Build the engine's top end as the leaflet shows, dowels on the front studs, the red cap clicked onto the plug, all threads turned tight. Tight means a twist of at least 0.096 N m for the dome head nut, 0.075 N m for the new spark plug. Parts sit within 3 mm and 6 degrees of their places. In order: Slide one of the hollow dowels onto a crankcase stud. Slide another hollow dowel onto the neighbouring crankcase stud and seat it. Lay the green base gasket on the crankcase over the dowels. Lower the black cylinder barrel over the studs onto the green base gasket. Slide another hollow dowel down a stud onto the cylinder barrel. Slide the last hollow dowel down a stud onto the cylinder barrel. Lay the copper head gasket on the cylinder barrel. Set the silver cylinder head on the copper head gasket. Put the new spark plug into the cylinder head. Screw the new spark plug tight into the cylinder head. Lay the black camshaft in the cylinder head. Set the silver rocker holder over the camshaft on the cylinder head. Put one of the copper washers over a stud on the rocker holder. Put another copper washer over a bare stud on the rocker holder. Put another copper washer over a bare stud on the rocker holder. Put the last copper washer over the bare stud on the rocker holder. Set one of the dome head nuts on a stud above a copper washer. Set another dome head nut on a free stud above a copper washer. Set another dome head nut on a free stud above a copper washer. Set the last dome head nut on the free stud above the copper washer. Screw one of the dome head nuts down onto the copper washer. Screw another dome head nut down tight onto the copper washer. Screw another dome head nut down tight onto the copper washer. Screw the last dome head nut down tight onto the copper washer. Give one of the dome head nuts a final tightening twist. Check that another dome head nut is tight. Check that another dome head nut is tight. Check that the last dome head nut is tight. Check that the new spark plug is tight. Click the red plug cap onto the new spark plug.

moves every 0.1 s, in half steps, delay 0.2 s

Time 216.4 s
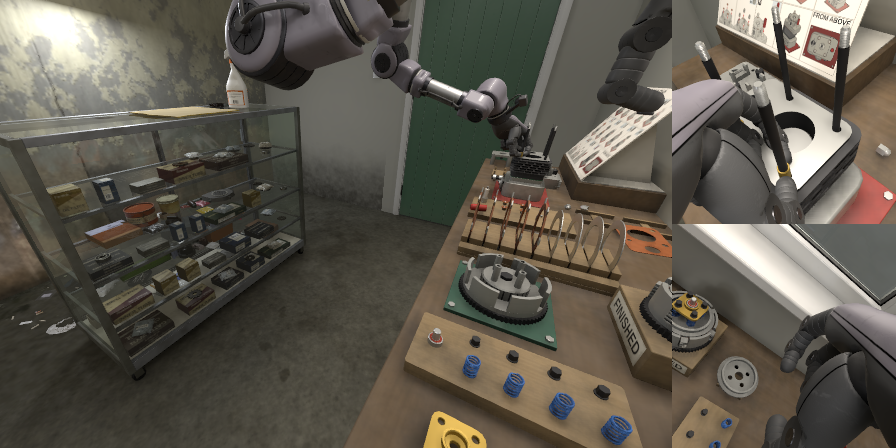C527 R562507302500600500586500449023t515520609i523572610m505543574r489540566l473538559e480492355 L644555468519590462418494443008t516471607i522440609m505456570r489460562l473462556e540488500

L496496506m500500502
L491490513t499499500
L485476520502502499500t500498500r500500501
L486460518502504499500
L497440504505508502500
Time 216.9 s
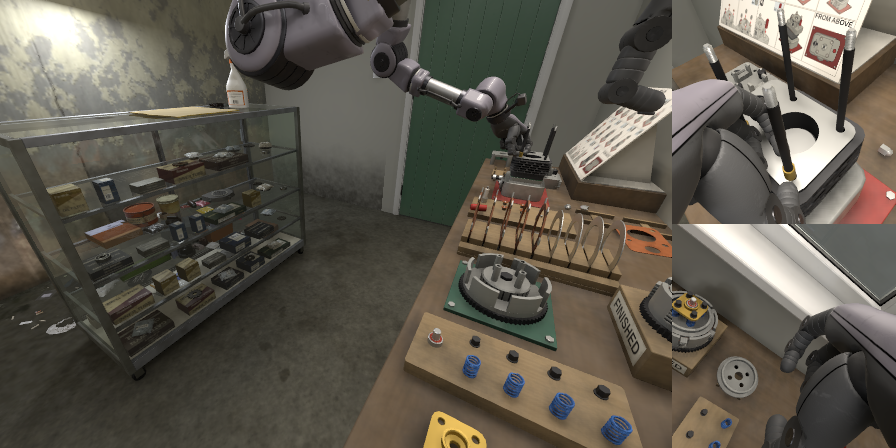C527 R562507302500600500586500449023t515520609i523572610m505543574r489540566l473538559e480492355 L642554470519590462418494443011t515473608i522436609m505456574r489460565l473462559e539486504

L507422488508514503500i500499501
L516404473510518502500i500499501
L514394465512520501500
L515390457514528502500
L517396452515534504500
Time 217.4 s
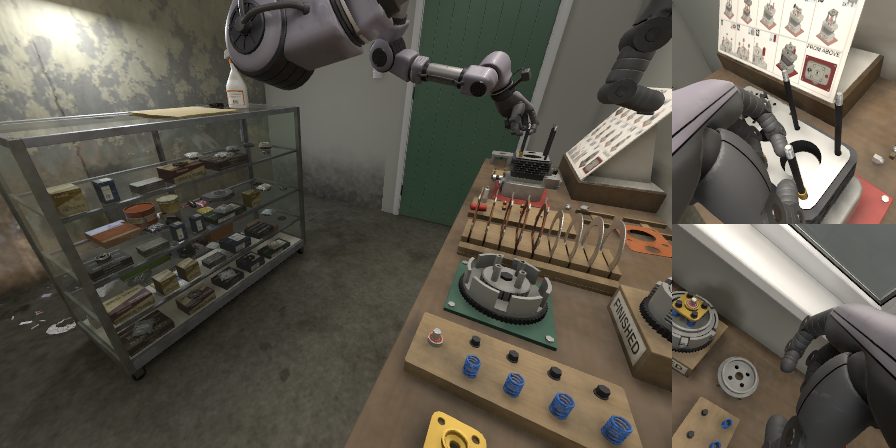C527 R562507302500600500586500449023t515520609i523572610m505543574r489540566l473538559e480492355 L643534467514593466412496453010t516471608i522436610m505456574r489460566l473462559e542482511

L516410444518540505500
L511418439520548504500
L506426438519554502500
L501434442520556500500
L497456446519556498500
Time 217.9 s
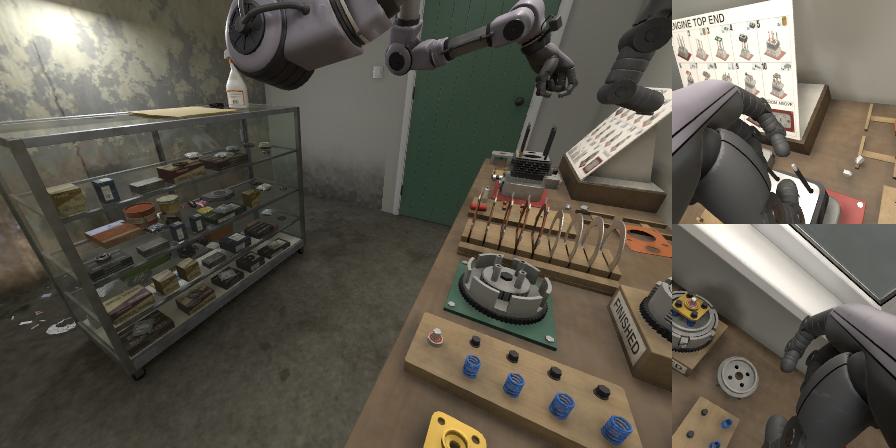C527 R562507302500600500586500449023t515520609i523572610m505543574r489540566l473538559e480492355 L646510455503597477401499483010t516471608i522436610m505456574r489460566l473462559e554485506

L493484452516554497500
L493508461514548496500
L493526470511538495500
L493528477509532496500
L493524481507526497500
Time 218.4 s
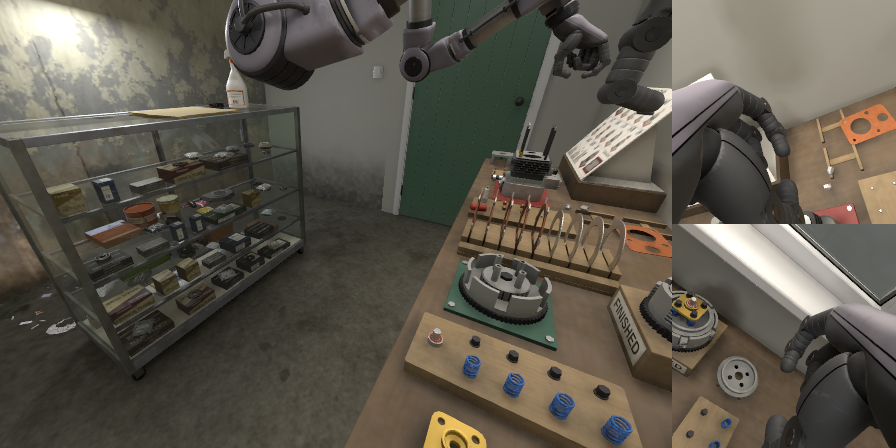C527 R562507302500600500586500449023t515520609i523572610m505543574r489540566l473538559e480492355 L645501442498600494405500532010t516471608i522436610m505456574r489460566l473462559e561490492

L497516488504518498500
L497510495502510499500
L499504498
hold
hold
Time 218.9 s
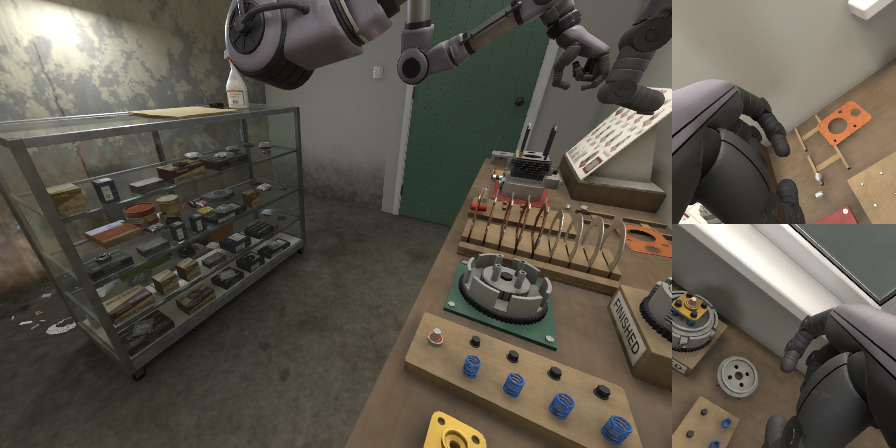C527 R562507302500600500586500449023t515520609i523572610m505543574r489540566l473538559e480492355 L643507438500600500414500552010t516471608i522436610m505456574r489460566l473462559e558491487

hold
B501502501
B503508504
B506516509
B509524515
B512533520
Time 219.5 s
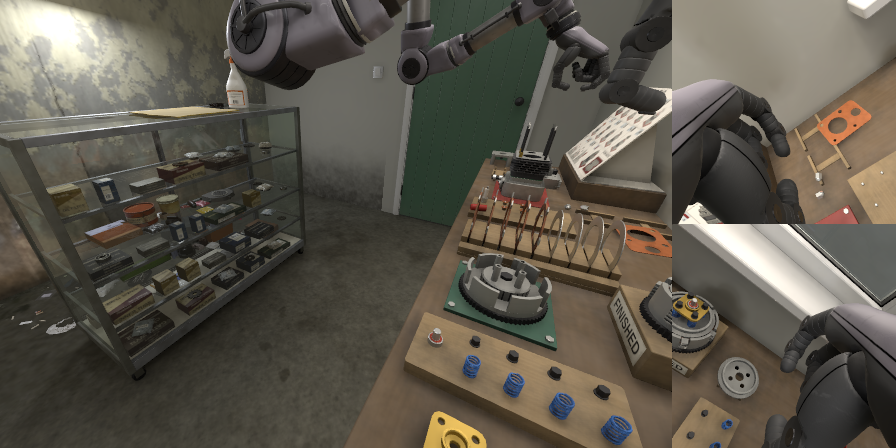C527 R564507303500600500586500449023t515520609i523572610m505543574r489540566l473538559e481492355 L644507439500600500414500551010t516471608i522436610m505456574r489460566l473462559e559491488

B514540524
B517547527
B519552530
B520557533
B521562537
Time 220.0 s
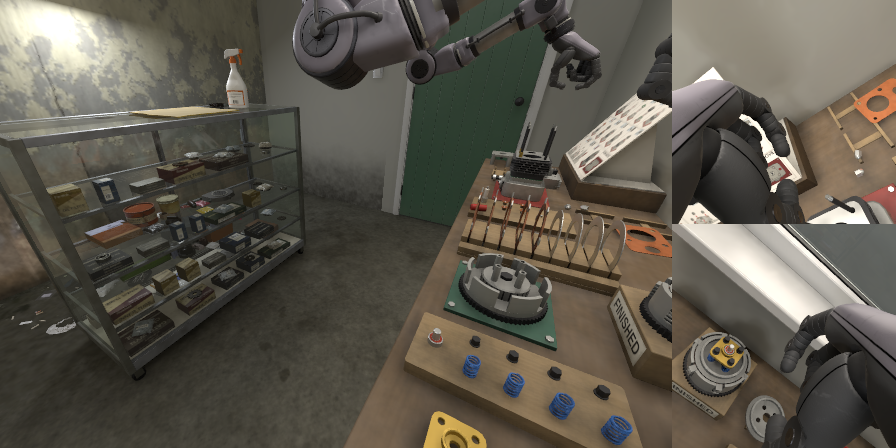C527 R592507323500600500590500457023t515520609i523572610m505543574r489540566l473538559e508492370 L660507466500600500410500543010t516471608i522436610m505456574r489460566l473462559e572491509

B522564539
B523566539
B523566539
B522566539
B522565538
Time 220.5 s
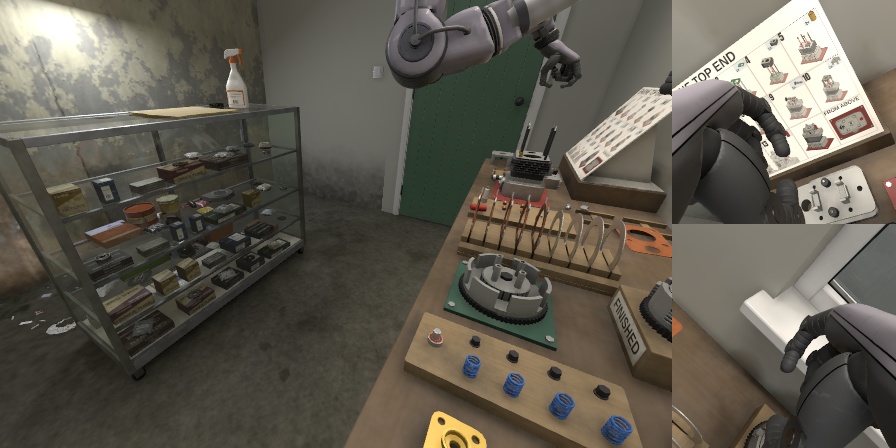C527 R628507356500600500595500469023t515520609i523572610m505543574r489540566l473538559e536492389 L678507506500600500405500531010t516471608i522436610m505456574r489460566l473462559e584491535

B521560535
B520556534
B518551531
B517547528
B514540523
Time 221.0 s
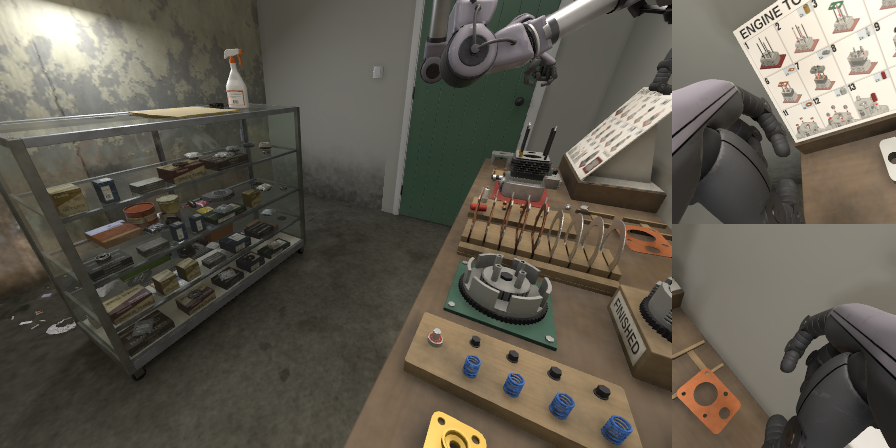C527 R664507397500600500598500482023t515520609i523572610m505543574r489540566l473538559e568492417 L692507552500600500402500518010t516471608i522436610m505456574r489460566l473462559e595491569

B512533519
B509525515
B506517511
B503508505
hold
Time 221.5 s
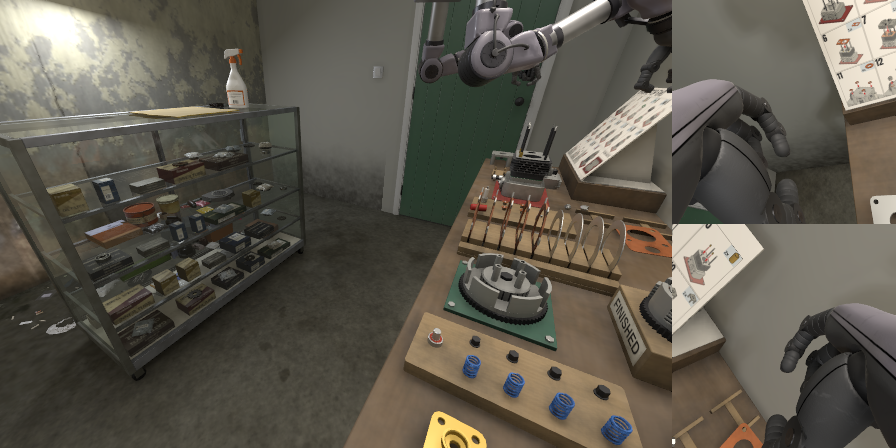C527 R683507426500600500600500491023t515520609i523572610m505543574r489540566l473538559e586492438 L697507583500600500400500509010t516471608i522436610m505456574r489460566l473462559e599491591

hold
hold
hold
R500502500i500501500
R498508494500502500500t500499500
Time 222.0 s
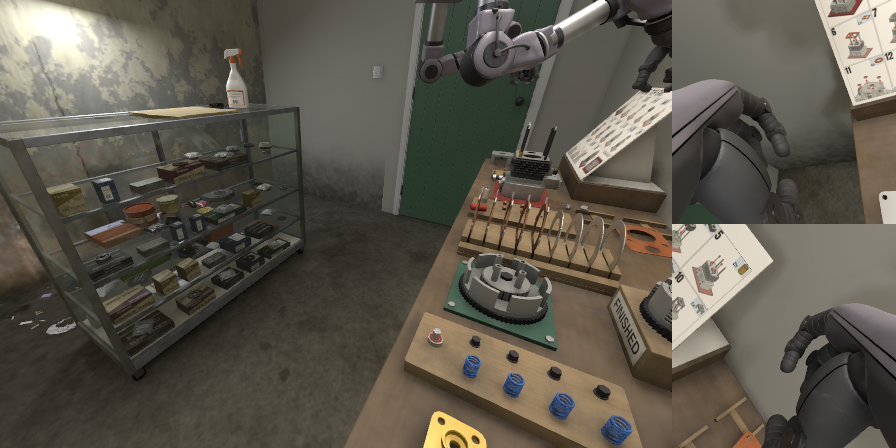C527 R684507427500600500600500492023t515520609i523572610m505543574r489540566l473538559e586492438 L697507585500600500400500509010t516471608i522436610m505456574r489460566l473462559e599491591

R496518488500504500500
R494534480502508500500i500501500
R492552470502510498500
R489570458502514498500
R487586448504518498500
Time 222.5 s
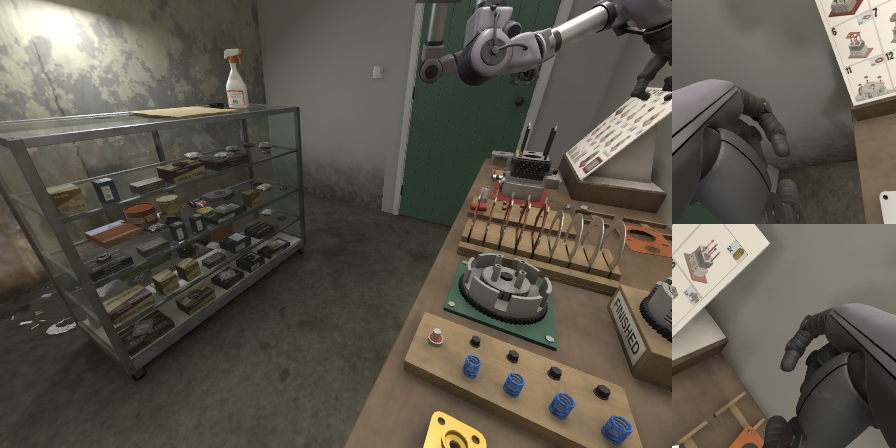C527 R683515423500600501599500486024t515519609i523574610m505543574r489540566l473538559e582490434 L697507585500600500400500509010t516471608i522436610m505456574r489460566l473462559e599491592

R487594444504520498500
R485598442504520498500
R485598442504520496500
R483600440504522496500
R485598440502522498500
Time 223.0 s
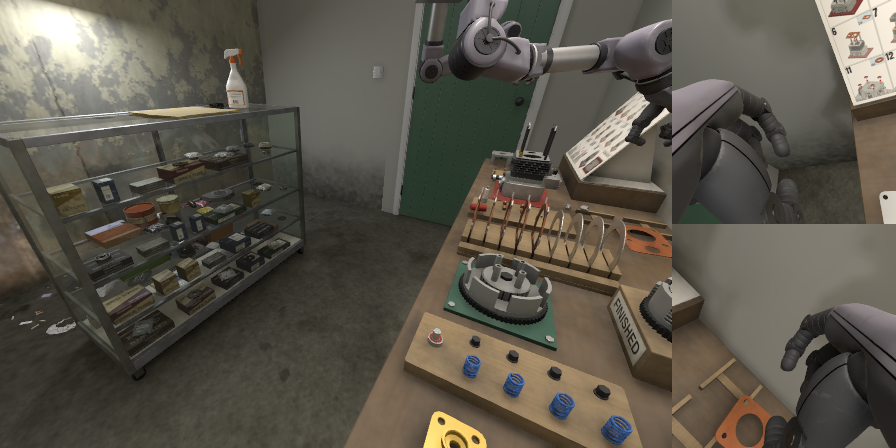C527 R679540408502600505595500469025t515519609i523574610m505543574r489540566l473538559e575487428 L697507585500600500400500509010t516471608i522436610m505456574r489460566l473462559e599491592

R485600440502522498500
R487596442502520496500
R487590448502520498500
R489578454502518498500
R492562464502514498500
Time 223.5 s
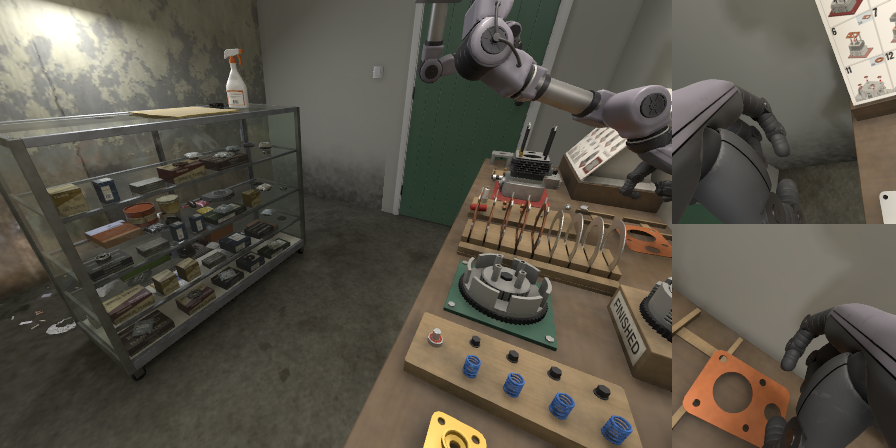C527 R675566392505600508587499451025t515519609i523574610m505543574r489540566l473538559e581488428 L697507585500600500400500509010t516471608i522436610m505456574r489460566l473462559e599491591

R494542476
R496524486500506500500
R498510494
hold
hold
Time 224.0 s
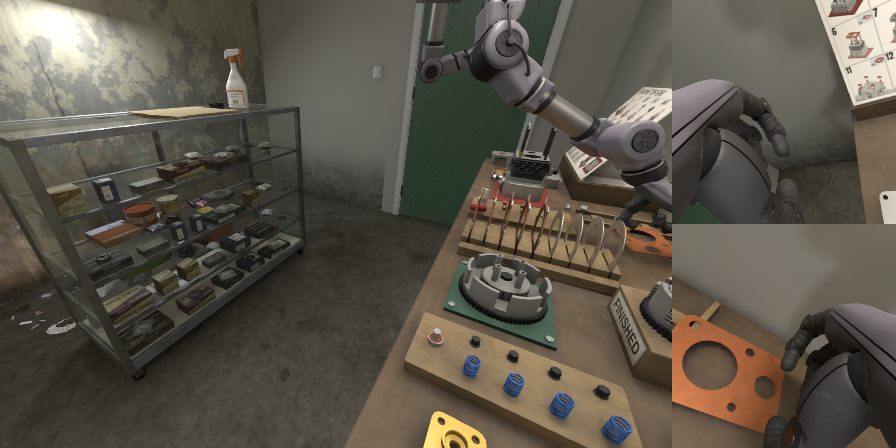C527 R673576386506599509583499445025t515519609i523574610m505543574r489540566l473538559e587489428 L697507585500600500400500509010t516471608i522436610m505456574r489460566l473462559e599491591

hold
R500510500
R500520500
R502532502500500498500
R500540502
R500534502
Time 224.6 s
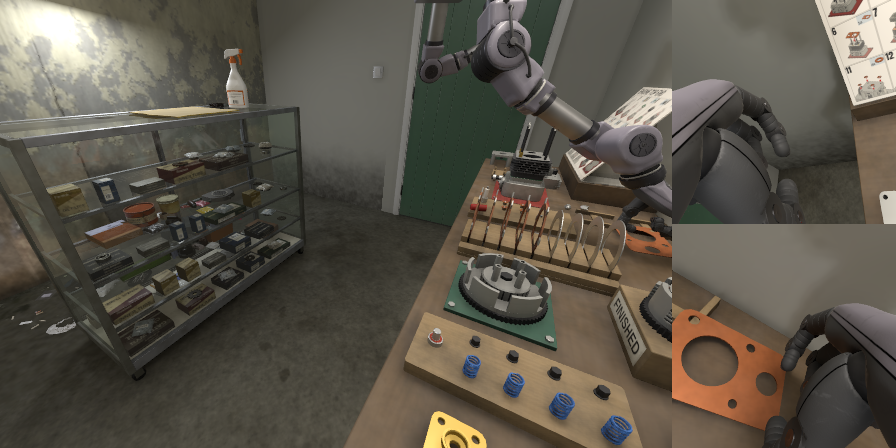C527 R673579386507599508583499445025t515519609i523574610m505543574r489540566l473538559e591489430 L697507585500600500400500509010t516471608i522436610m505456574r489460566l473462559e599491591

R500524500
R500518498
R500514500
R500508500
hold
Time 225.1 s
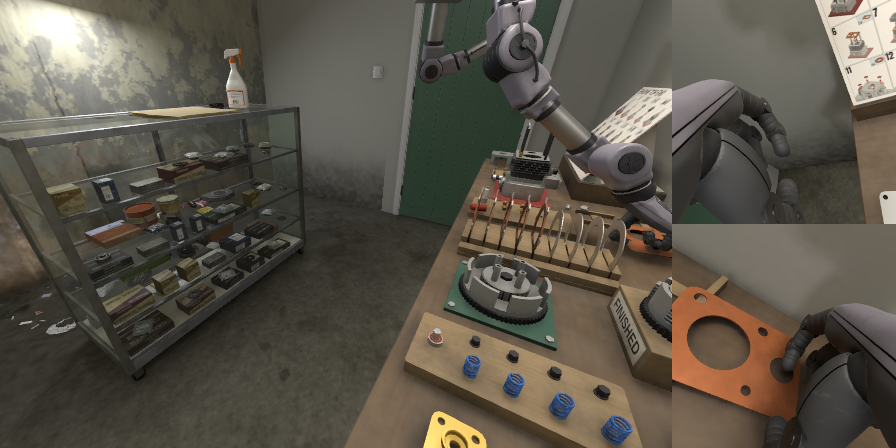C527 R674586386507599508583499444025t515519609i523574610m505543574r489540566l473538559e597489431 L697507585500600500400500509010t516471608i522436610m505456574r489460566l473462559e599491591

hold
Rt500503500i500498500
Rt500506500i499495500
hold
Ri499495500
